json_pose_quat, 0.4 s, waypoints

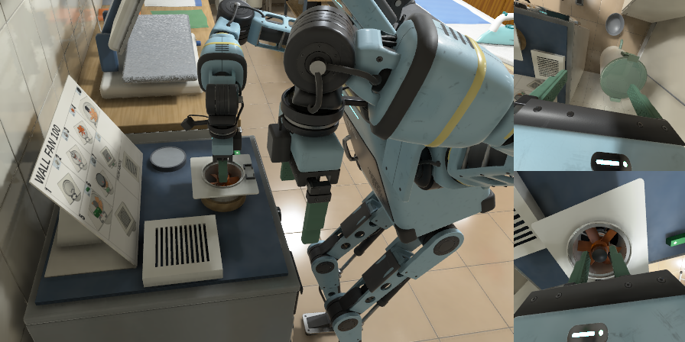R 443 -21 946, 0 0 -100, -11 -99 0, 36. L 391 425 1250, 0 0 -100, 0 100 0, 110. Base. Camera 532 822 1630, -16 -76 -62, -98 17 4
{"right": {"position": [0.443, -0.021, 0.946], "rotation": [0.002, -0.999, 0.054, 0.001], "gripper": 0.036}, "left": {"position": [0.391, 0.425, 1.250], "rotation": [0.001, 0.000, 1.000, 0.000], "gripper": 0.110}, "base": [0.000, 0.000, 0.000]}

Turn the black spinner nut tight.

{"right": {"rotation": [0.000, -0.923, -0.385, 0.003]}}
